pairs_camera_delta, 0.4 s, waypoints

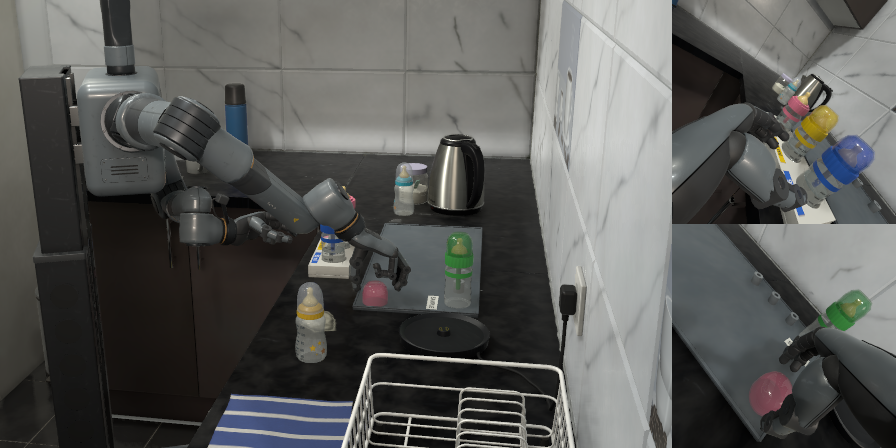R 86 124 1756, 1 94 33, 99 -6 15, 69, tips 16 4 123, 27 89 125, 6 89 124, -13 40 66. L -108 20 1958, 96 29 -7, -16 32 -94, 64, tips 17 -6 124, 27 -87 125, 6 -87 125, -13 -40 67. Base. Camera 727, -1 -95 -32

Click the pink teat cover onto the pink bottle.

R: position x=+1 y=+23 z=+6 rotation rx=+0.1 ry=+0.0 rz=-0.1 grip=-1 thumb thumb_x=+0 thumb_y=-1 thumb_z=+0 index index_x=+0 index_y=+1 index_z=+0 middle middle_x=+0 middle_y=+0 middle_z=+0 ring ring_x=+0 ring_y=+0 ring_z=-1 | L: position x=+0 y=+0 z=+0 grip=-1 thumb thumb_x=+0 thumb_y=+0 thumb_z=+0 index index_x=+0 index_y=+0 index_z=+0 middle middle_x=+0 middle_y=-1 middle_z=+0 ring ring_x=+0 ring_y=+0 ring_z=+0 | base forward=+0 left=+0 turn_left=+0.0
